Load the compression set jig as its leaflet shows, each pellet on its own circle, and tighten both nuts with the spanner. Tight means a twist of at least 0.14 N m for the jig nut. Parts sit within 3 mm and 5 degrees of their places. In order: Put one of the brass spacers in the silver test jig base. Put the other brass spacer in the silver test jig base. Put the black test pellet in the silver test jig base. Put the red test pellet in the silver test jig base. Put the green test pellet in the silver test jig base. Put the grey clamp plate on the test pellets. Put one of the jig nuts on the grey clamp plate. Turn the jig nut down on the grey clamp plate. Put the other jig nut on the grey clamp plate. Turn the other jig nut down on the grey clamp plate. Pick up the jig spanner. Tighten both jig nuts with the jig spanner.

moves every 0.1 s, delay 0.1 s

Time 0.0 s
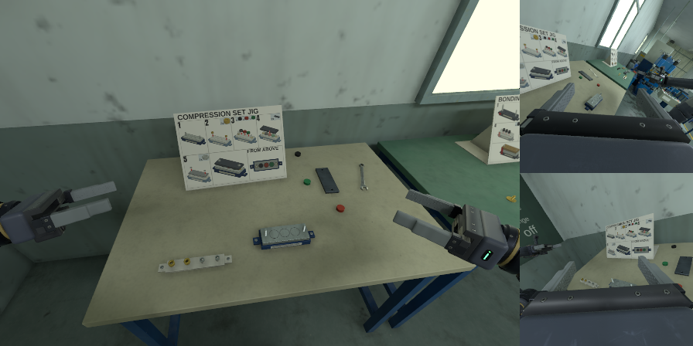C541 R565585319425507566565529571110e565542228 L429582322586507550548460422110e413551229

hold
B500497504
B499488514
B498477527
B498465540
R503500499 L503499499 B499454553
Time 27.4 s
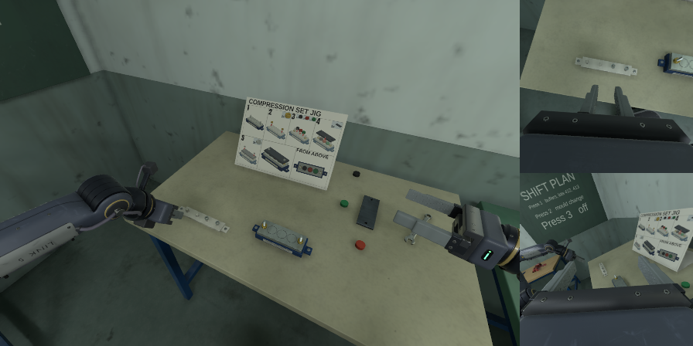C541 R565584318425507566565529571110e565542228 L437631349519583552594500465028e382574256

L491498500
L498499500
hold
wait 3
L501500500
hold
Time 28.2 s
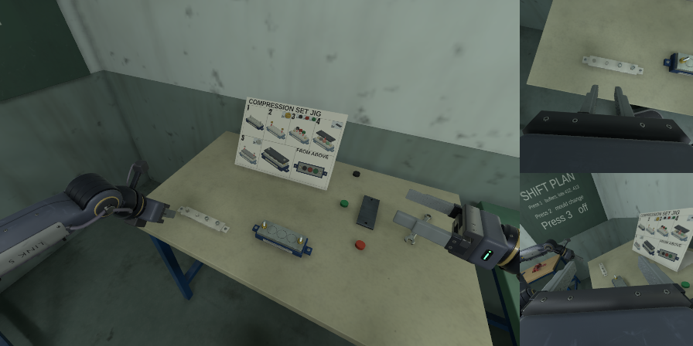C541 R565584318425507566565529571110e565542228 L433630350519584552594500466028e380576254

hold
L501499499
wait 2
R501500501
R504500506501501498500
R507500515502503496500
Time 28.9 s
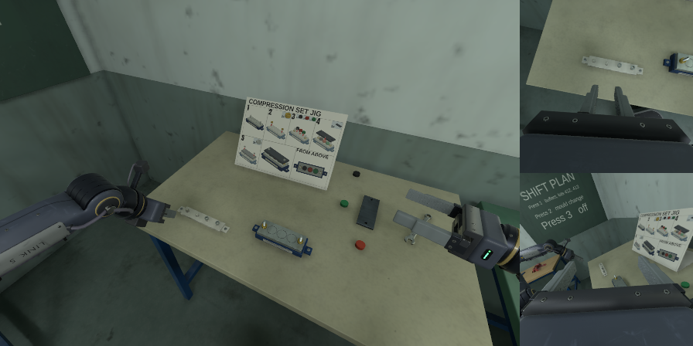C541 R565585319425507566565528571110e565542228 L434631350519584552594500466028e380575254

R511501525504504494500
R515501535505506492500
R518501543506507490500
R520499552508508489500
R522499560509510488500
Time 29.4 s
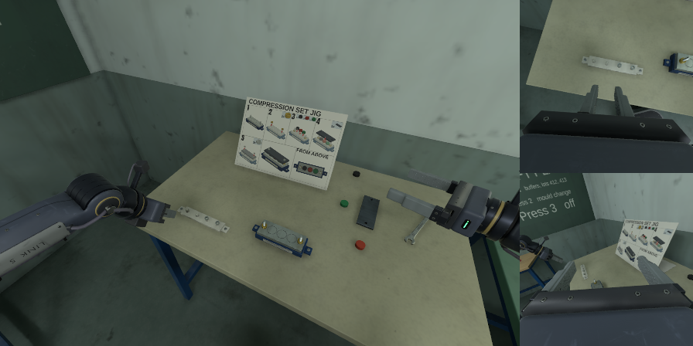C541 R572585336433511573574513566110e571543235 L434631350519584552594500466028e380576254

R524498568510512487500
R524497573510513487500
R522495575510514488500e526512538
R522495579510516488500e528516541
R524497577509517490500e527520542
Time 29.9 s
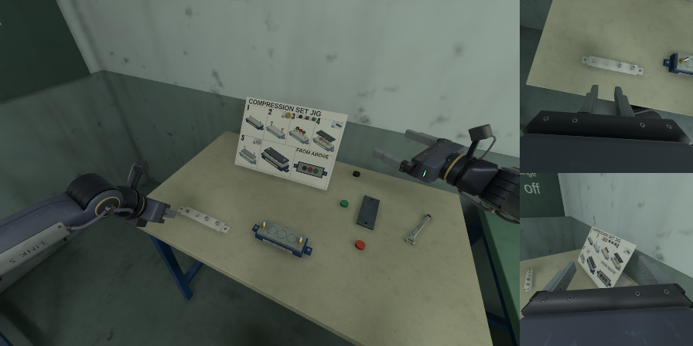C541 R583584374452511587586484549110e584546253 L434631350519584552594500466028e380575254

R522499577507518492500e525524546
R523503572504519495500e523527545
R524509566501520497500e521531545
R524517558497519499500e518534543
R523526551493518502500e515537542
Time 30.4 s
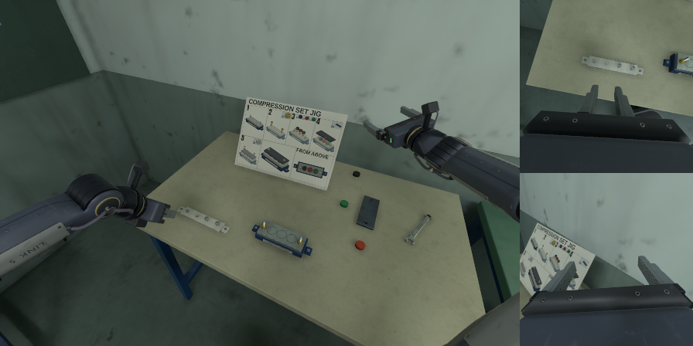C541 R595587412483508598594471518110e597559277 L434631349519584552594500466028e380575254

R521534543490517504500e512539539
R519543535486515505500e509540537
R516548526484512506500e506539533
R511554519482509508500e503539531
R506555512482507509500e500537527
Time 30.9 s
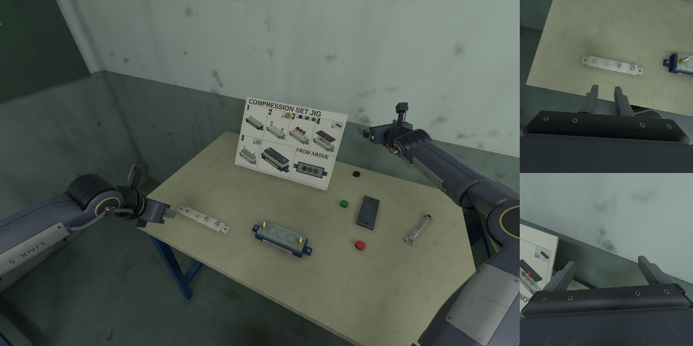C541 R604609432507531595598481499110e603580297 L434631349519584552594500466028e380575253

R501554506483504509500e499534523
R498551502484502508500e498531519
R496544499486501507500e497527516
R494536497488500507500
R494528496491500506500
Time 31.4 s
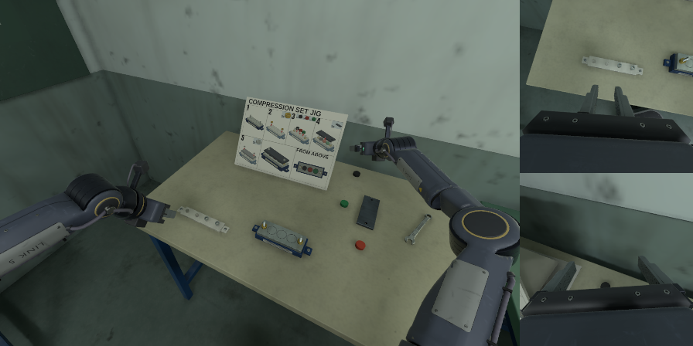C541 R604635434505558581600495497110e602596307 L434630349519584552594500466028e380575253

R496518497494500504500
R498509497
R499503498
R500500499500500500500
R500499499
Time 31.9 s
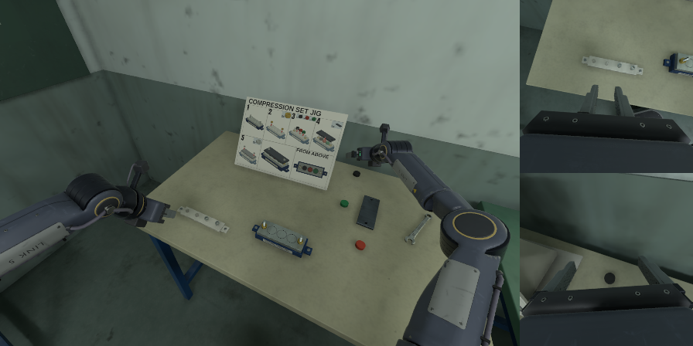C541 R602642434502564577600500498110e602601310 L434630349519584552594500466028e380575253

hold
R501501499500500500460
R501508499500500500460
R501516498500500500460
R501522498500499500460
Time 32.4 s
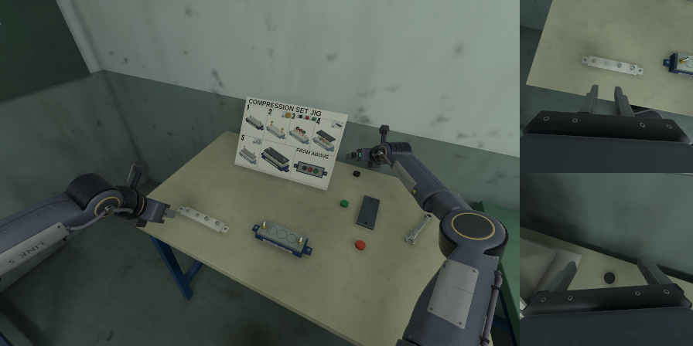C541 R603645434502564577600500498100e602602310 L434630349519584552594500466028e380575253

R501523498500499500460
R500519498500500500469
R500512498
hold
R501501499
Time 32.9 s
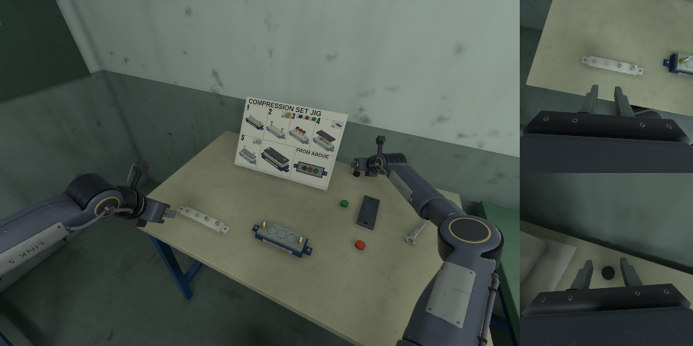C541 R603654433501564576600500498047e603606310 L434630349519584552594500466028e380575253

hold
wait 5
R500498498
hold
hold
hold
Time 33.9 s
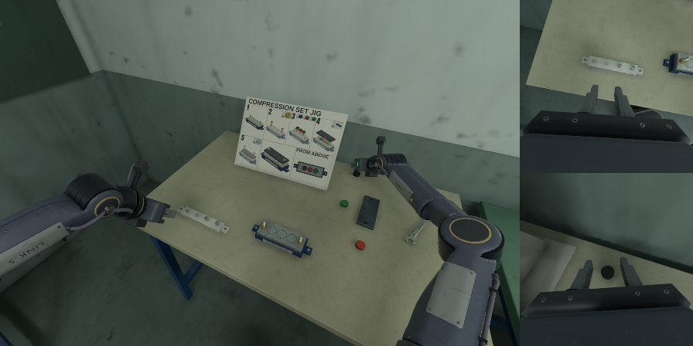C541 R603654433501564577600500498047e603606310 L434630349519584552594500466028e380575253

R499507500
R499514500
R500519500
R500518499
R500514499
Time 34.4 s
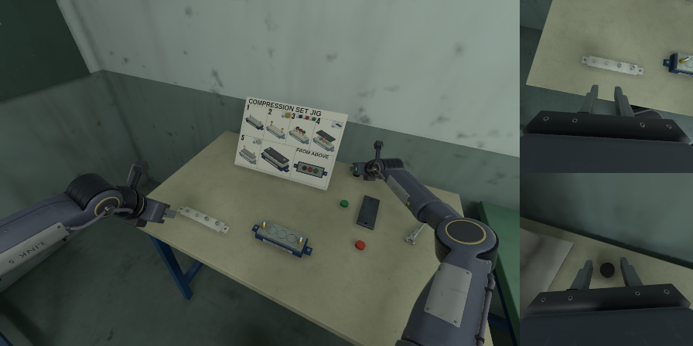C541 R603661433501564576600500498047e603609311 L434630349519584552594500466028e380575253

R500509499
R500505499
hold
hold
R500498499500500500476
hold
